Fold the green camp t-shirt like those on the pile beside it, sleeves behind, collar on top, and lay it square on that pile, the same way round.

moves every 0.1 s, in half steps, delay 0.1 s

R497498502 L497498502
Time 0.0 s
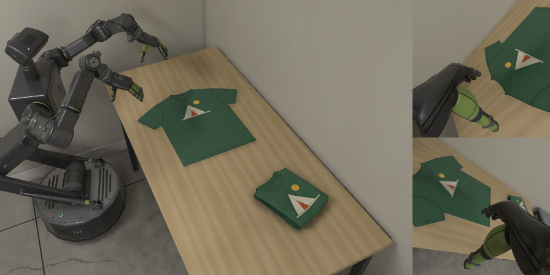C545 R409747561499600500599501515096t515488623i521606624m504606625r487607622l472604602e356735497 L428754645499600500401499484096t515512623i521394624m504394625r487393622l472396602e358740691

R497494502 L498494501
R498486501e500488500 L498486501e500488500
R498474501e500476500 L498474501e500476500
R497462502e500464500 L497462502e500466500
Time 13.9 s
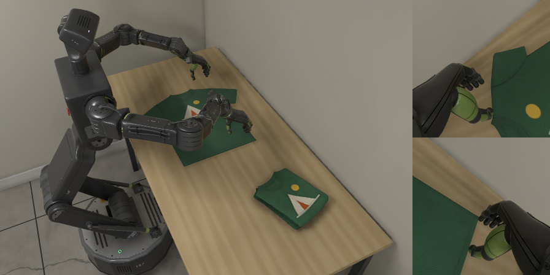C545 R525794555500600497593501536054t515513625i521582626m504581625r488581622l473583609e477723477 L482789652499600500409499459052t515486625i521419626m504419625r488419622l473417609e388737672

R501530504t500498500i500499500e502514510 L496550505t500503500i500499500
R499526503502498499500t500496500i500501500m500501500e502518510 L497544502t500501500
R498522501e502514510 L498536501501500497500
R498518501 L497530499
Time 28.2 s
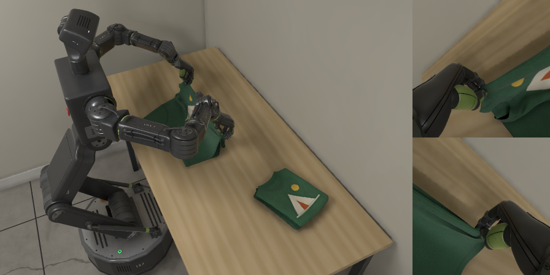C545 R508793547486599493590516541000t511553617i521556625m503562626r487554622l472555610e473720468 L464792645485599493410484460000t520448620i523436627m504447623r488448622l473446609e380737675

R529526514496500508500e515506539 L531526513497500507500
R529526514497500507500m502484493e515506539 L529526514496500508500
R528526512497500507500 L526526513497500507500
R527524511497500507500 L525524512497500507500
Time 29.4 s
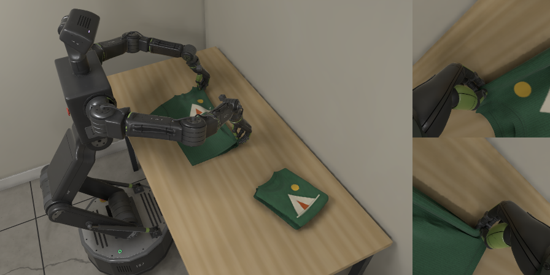C545 R524807555470594487586533539000t511553618i522556625m503561627r487553622l472554610e479728489 L481807652470595486414467461000t520448620i523436627m504447623r488448622l473446609e398743665

R511504505498500501500t509526483r500498499 L511504505
R507502503 L504500502501500502500
hold
L499498498500500500500
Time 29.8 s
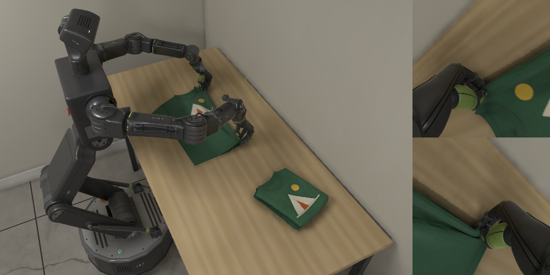C545 R526809556469594486586534538000t511554618i522556625m503561627r487553622l472554610e480730493 L483808653469594486414466461000t520448620i523436627m504447623r488448622l472446609e401743663

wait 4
R500496500t509522486i498479490m502484493 L500496500t500475484i497528488m500506497r500499500l500499500
R503494501t506506497i499489495m502490495r501503500l500504500 L502494503t498491495i498518493m500500499r500495500l500495500
R504494502t504485505i499502499m501499498r501509500l500509500 L504494502t495513503i498506498m500492502r500491500l500493500
R504496502t504479506i499506500m501500498 L504496502t495520505i498502499m500491502r500491500l500492500
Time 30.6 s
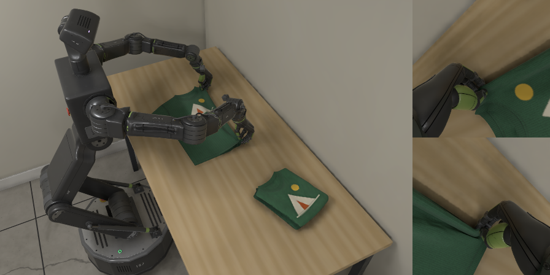C545 R527808556469594486586534538000t511554618i522556625m503562627r487553622l472554610e480730493 L483808653469594486414466461000t520449620i523436627m504447623r488447622l472445609e402743663

R504496502t505469507i499513500m500506498r500510499l500511500 L504496502t494528505i499496499m500486502r500490500l499489500
R504496502t503480503i499508500m500504499r500505500l501505500 L504494502t496518502i500496499m500493500r500495500l500494500
R504494502t500486501i500510500m500509500r500510500l501509500 L504494502t499513500i500491500m500491500r500490500l500490500e507492495
R501494502t499497500i500504501m500505501r500506500 L504494502t500502500i500496500m500497500r500495500l501495500
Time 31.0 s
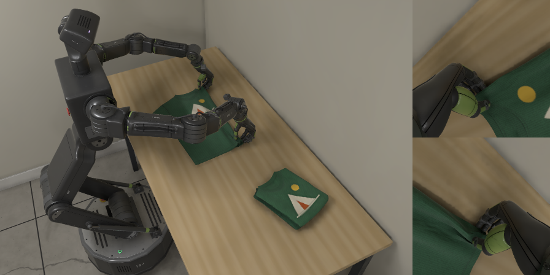C545 R528808556469594486586534538024t516527625i521566625m504565625r488565622l472566610e480730494 L485808654469594486414466461025t515474625i521435625m504433625r488435622l472433609e403743662

R501494502t499494500i501508501m500509501r500510500l500511500 L504494502t501506500i500490500m500491500r500490500l500490500
R504496502t500497500i500504500m500505500r500505500l500506500 L503496501t501503500i500495500m500495500r500495500l500495500
R504494502t500491500i500509500m500509500r500509500l500510499 L503494501t501509500i500490500m500491500r500491500l500491500
R504494502 L504494502t500507500
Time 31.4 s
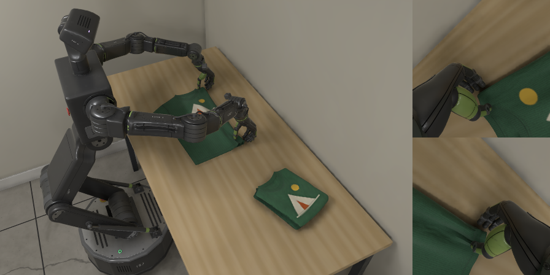C545 R529807557469594486586534538039t515520625i521574626m504574626r488574622l473577610e480730495 L486807654469594486414466461039t515480625i521426625m504426625r488425622l472424609e404742661

R504494502i500505500 L504494502r500495500l500495500
R504496502l500501500 L504496502
R503496501 L504496502
R503494501 L504494502
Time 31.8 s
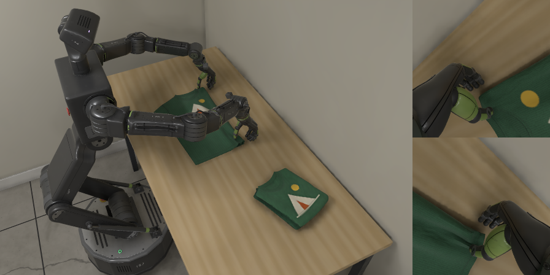C545 R531807558469594486586534538052t515513625i521580626m504580625r487580622l473583609e480730497 L487807655469594486414466461052t515487625i521420625m504420625r488419622l472417610e405741660

R504486502 L506484501
R507476503 L506476501
R507466503 L504468502
R504460502 L504462502
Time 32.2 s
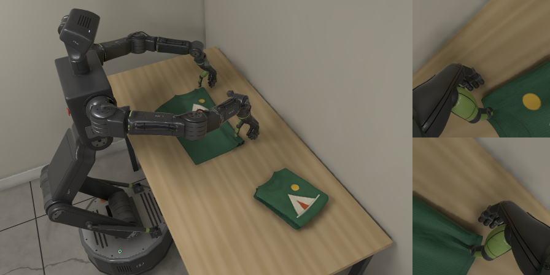C545 R532804558469594486586534538052t515513625i521580626m504580626r487580622l473583609e480729498 L489804656469594486414466461052t515487625i521420625m504420625r488419622l472417610e407740660

R497454499502500496500e503474493 L497454499502500496500
R489452495503500493500e501468477 L489452495503500493500e487480516
R475448488505500489500e498468455 L476448490505500489500
R463444485507500485500 L465444485507500485500
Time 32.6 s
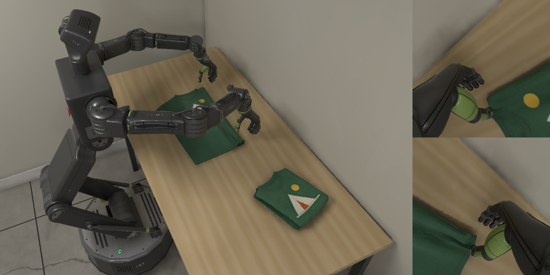C545 R532796558471595487587532539052t515513625i521580626m504580626r487580622l473583609e480724495 L489796656471595487414468461052t515487625i521420625m504420625r488419622l472417610e405737662

R456456479507500485500 L454458483507500485500
R454466479507500485500 L452466480506500484500
R451472478507500485500 L451472478506500484500
R449476479507500485500 L449476479507500485500
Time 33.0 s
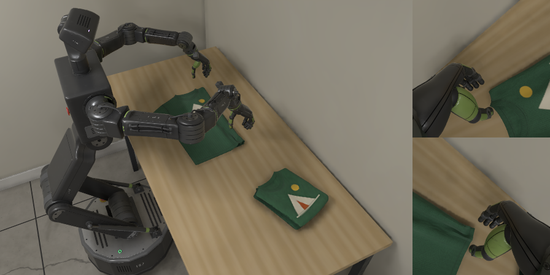C545 R524786555482598492589520540052t515513625i521580626m504580626r487580622l473583609e478718481 L481786652482598492411481460052t515487625i521420625m504420625r488419622l472417610e394733670

R448482478507500485500e483486454 L448482478505500487500
R450486476505500487500e482490456 L450486476504500488500
R452488480505500489500 L451490478505500489500
R456490482504500492500 L456490482505500489500
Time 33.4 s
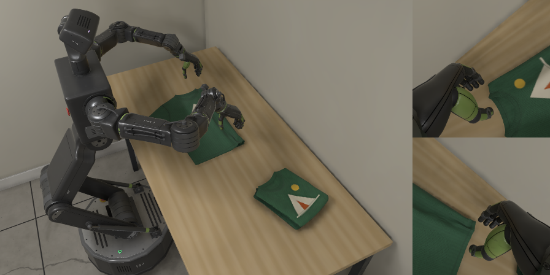C545 R514782550494600497591507541052t515513625i521580626m504580626r487580622l473583609e474715469 L470782648493600497409493459052t515487625i521420625m504420625r488419622l472417610e383733675

R464496483503500493500 L464496483504500492500
R471498486503500493500 L472498488502500496500
R483498493 L483498493501500497500
hold
